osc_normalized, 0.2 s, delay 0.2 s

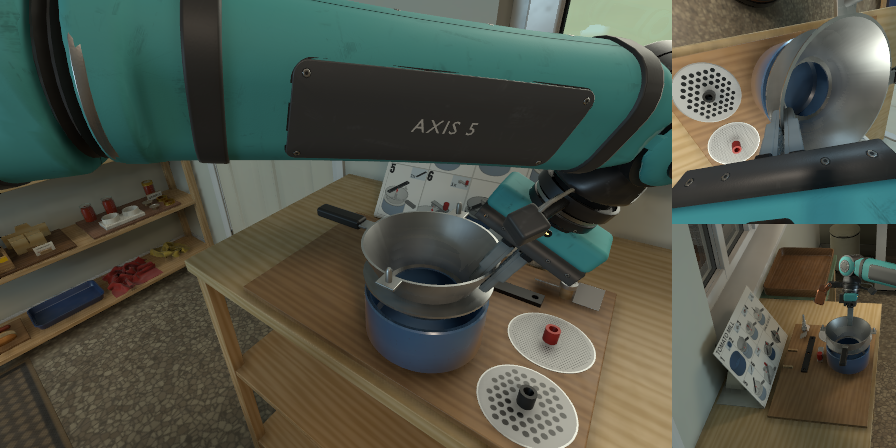R 750 -68 151, -18 41 -89, -37 82 45, 4. Camera 459 -291 424, 35 79 -49, 89 -44 -7

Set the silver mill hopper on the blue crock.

[-0.002, 0.004, -0.023, 0.000, 0.000, 0.000, 1.00]
